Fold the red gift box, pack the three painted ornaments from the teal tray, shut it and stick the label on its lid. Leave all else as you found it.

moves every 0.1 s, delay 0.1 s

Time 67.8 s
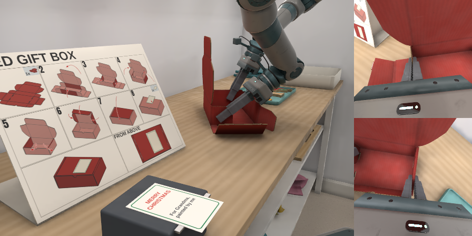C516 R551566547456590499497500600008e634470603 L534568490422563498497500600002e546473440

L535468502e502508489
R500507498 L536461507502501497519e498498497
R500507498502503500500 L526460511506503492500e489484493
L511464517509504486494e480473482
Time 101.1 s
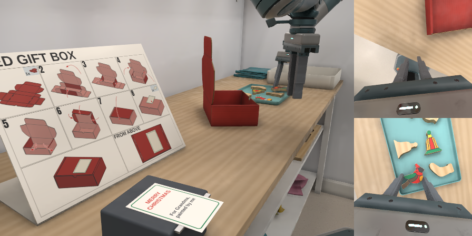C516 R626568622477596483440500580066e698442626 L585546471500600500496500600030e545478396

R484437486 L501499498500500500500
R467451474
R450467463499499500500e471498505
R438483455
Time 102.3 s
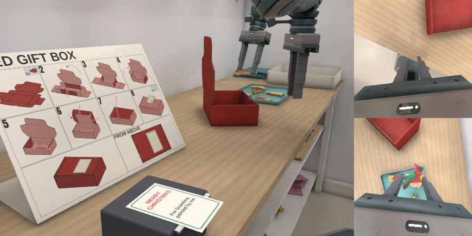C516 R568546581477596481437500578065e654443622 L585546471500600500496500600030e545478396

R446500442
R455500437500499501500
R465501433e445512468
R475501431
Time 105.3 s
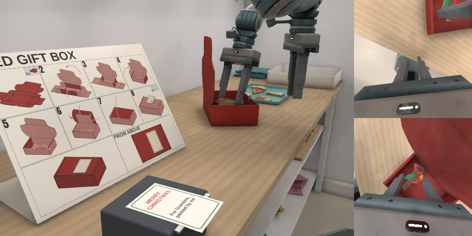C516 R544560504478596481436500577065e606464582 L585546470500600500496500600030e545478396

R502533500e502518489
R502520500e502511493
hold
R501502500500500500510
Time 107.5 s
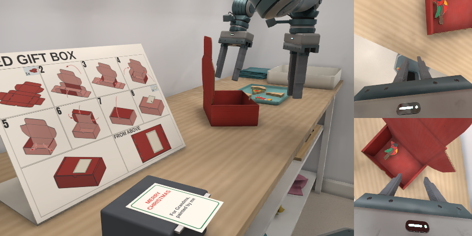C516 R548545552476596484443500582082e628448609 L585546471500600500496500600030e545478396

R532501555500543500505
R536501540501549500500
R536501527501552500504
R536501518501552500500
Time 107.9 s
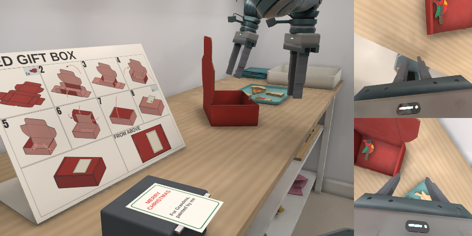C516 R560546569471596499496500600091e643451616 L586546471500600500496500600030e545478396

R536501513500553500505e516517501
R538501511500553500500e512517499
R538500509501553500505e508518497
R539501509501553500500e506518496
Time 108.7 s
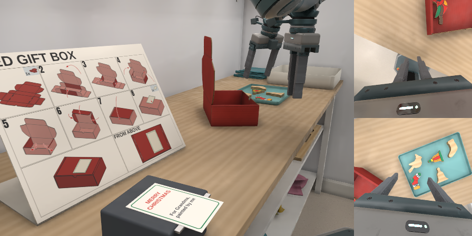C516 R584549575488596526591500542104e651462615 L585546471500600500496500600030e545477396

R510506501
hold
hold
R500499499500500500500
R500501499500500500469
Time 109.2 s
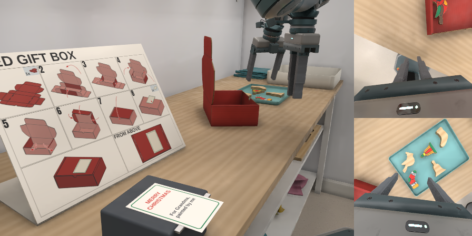C516 R588551576493596529596499527104e652465614 L585546471500600500496500600030e545477396

R501509500500501500500
R502519500500502500460
R503528500499503501474
R503533500499503501496
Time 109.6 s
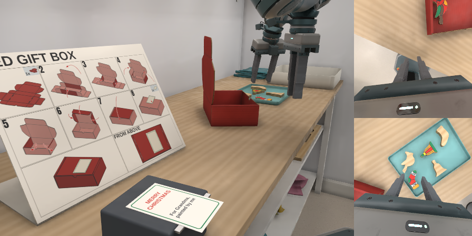C516 R588556576493596529597499525047e653468613 L585546471500600500496500600030e545478396

R502534500
R502533500500501500500e497514491
R501527499
R501520499
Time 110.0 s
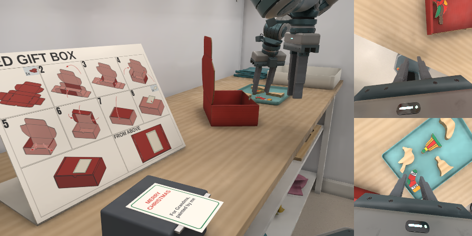C516 R589568577494596528597500523046e653474610 L585546471500600500496500600030e545477396

R501512499
R501505500
hold
R501499499500500500474
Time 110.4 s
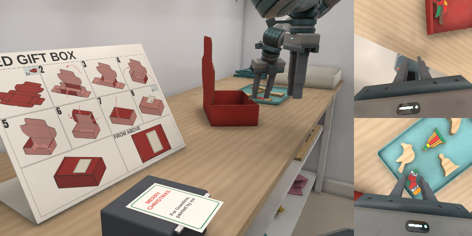C516 R589572577494596528597500523046e653475609 L585546471500600500496500600030e545477396

hold
R501499499
hold
hold
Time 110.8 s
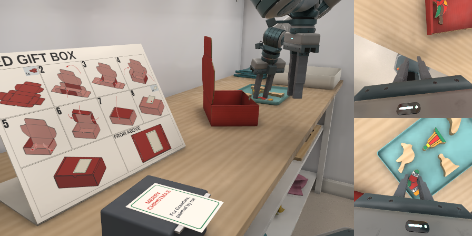C516 R589572577494596528597500523033e653475609 L585546471500600500496500600030e545477396

hold
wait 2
R500478500
R499458499
R495442498500496500500e496473514
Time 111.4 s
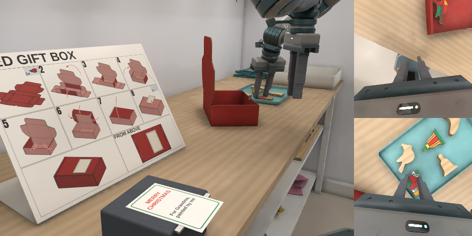C516 R589568577493596528597500523033e653475609 L585546471500600500496500600030e545477396

R488441496500490500500e491471512
R471450493501477500500e481472507
R455463488501465500500e474475502
R442478484500456500500e470480497
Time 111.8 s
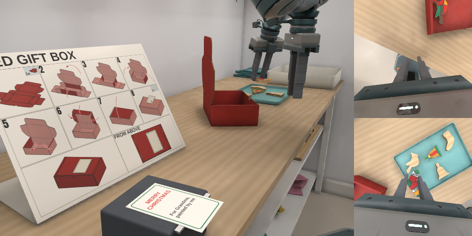C516 R582550575488596527592500539033e651465614 L586546471500600500496500600030e545478396

R437489481500452500500e468484493
R436496475500452500500e465487489
R438499469500454501500e461490484
R444501460500461501500e459495479
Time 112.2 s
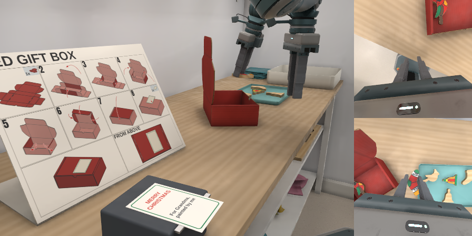C516 R557546567475596514550500587033e636458610 L585546471500600500496500600030e545478396

R452502453500469501500e459501474
R464504446500480501500e459507469
R473505443500489501500e461510466
R480506440e463513463
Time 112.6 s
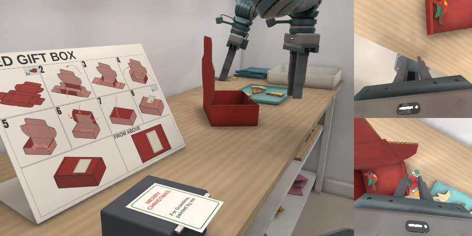C516 R544548551472596507524500597033e625458603 L585546471500600500496500600030e545478396

R484506443e466514462
R490503460
R496501480
hold
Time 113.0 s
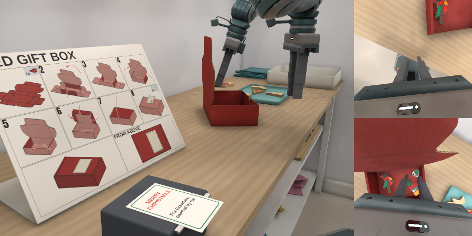C516 R538550534472596506522500598033e613462591 L585546470500600500496500600030e545478396

hold
hold
R501519501
R501539501
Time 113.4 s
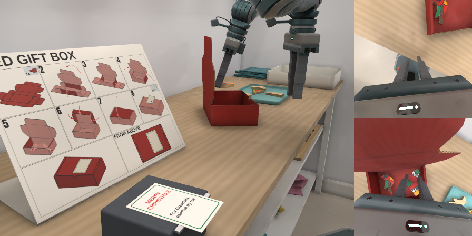C516 R538550534471596506522500598033e612463590 L585546471500600500496500600030e545478396

R502551501
R502549501e503525485
R502538501
R501526500
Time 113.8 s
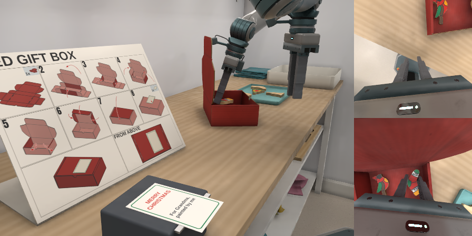C516 R538567534472596506522500598033e614471586 L585546470500600500496500600030e545478396

R501514500
R501505500500500500510
hold
R501499500
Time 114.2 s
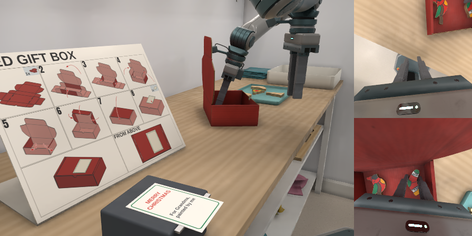C516 R538572534472596506522500598043e614474584 L585546470500600500496500600030e545478396

hold
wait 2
R501476500
R501453501
R501435503e495466520
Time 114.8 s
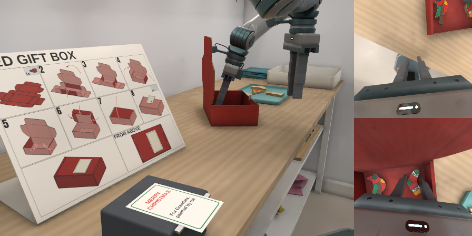C516 R538568534472596506522500598043e614471586 L585546470500600500496500600030e545478396

R504436509e499464523
R510450530e512467531
R517468552500500500503e528474539
R525485569500497500500e543479545
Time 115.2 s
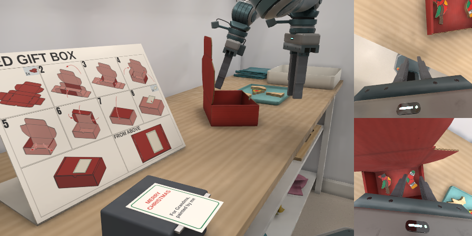C516 R540548540471596506522500598043e618460597 L585546470500600500496500600030e545478396

R530494574500492500509e551481546
R537499573500484500500e558480545
R543501569500477500513e562478542
R548501564500470500500
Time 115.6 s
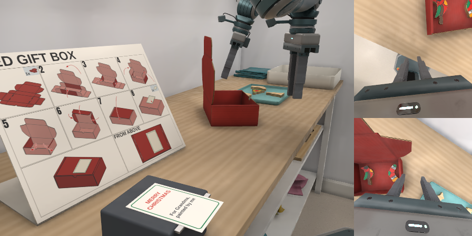C516 R551546566471596503509500600067e638452614 L585546471500600500496500600030e545478396

R550500559500465500514e559472531
R550501553500464500500e549469524
R547501549501465500500e542472518
R545501545501466500514 L500500499
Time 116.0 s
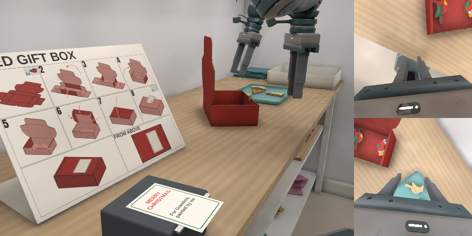C516 R566547585472596492474500596082e655444622 L586546471500600500496500600030e545478396

R545501544500466500500
R545501544500466500508
R543506542500468500500
R539513537501471500500
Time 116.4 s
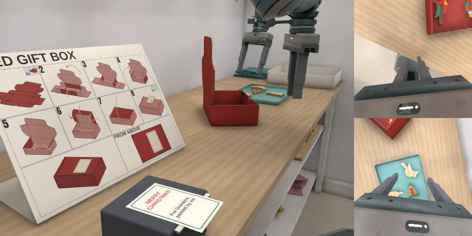C516 R584548603478595480433500575104e672439626 L585546471500600500496500600030e545478396

R528514526501479500500
R515508513
hold
hold
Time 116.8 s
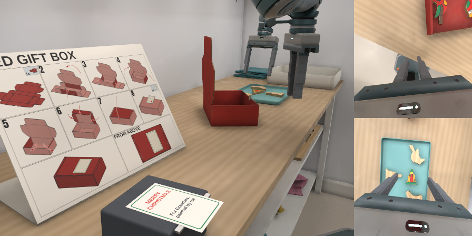C516 R593552612483595476419500558104e676440627 L585546471500600500496500600030e545478396

R501499498500499500500
hold
hold
hold
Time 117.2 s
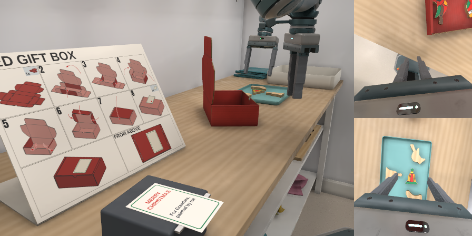C516 R593552612483596476418500557104e676440627 L585546471500600500496500600030e545478396

hold
hold
hold
R500498498
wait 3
R501514498500497500463
R502530497500495500460e484516495
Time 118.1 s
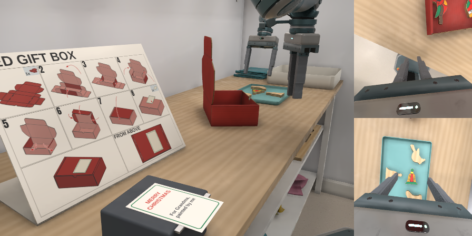C516 R593552612483595476418500557103e675441626 L585546471500600500496500600030e545478396

R502542497500495500469e480522493
R502543498501496500500e481524492
R501536499e483521493
R501528499
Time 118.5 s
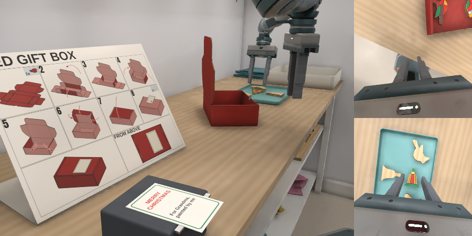C516 R593564611485595474415500552059e670447625 L585546471500600500496500600030e545477396

R501516499
hold
hold
R500499499500500500465
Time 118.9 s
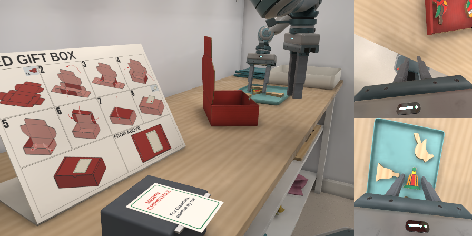C516 R593572611485596475414500551059e667451623 L585546471500600500496500600030e545478396

hold
hold
hold
hold
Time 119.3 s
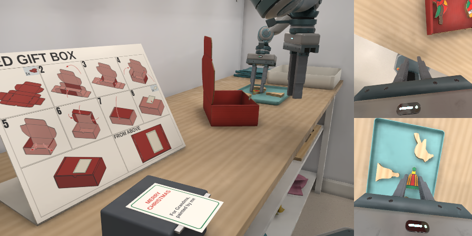C516 R593572611485596475414500551035e667451623 L585546471500600500496500600030e545478396

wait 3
R501476499
R500454498500501500500
R495438494500503500500
R488438485500505500500e507470507
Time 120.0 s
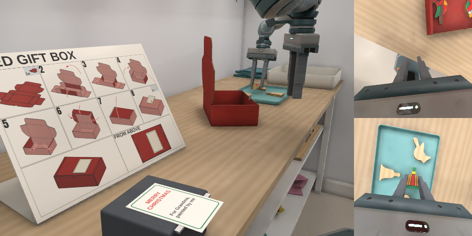C516 R593560611484596475415500553035e672444625 L585546471500600500496500600030e545478396

R474450471500510500500e490477503
R460465458500514499500
R449482448500518499500
R444491444500520500500
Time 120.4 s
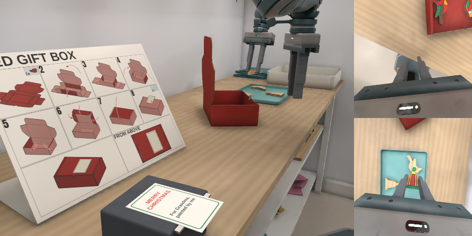C516 R583547601482596478422500563035e669438626 L586546471500600500496500600030e545477396

R444496441499522501500e444506485
R446498440499521501500
R451499439500520501500
R456500437500517500500
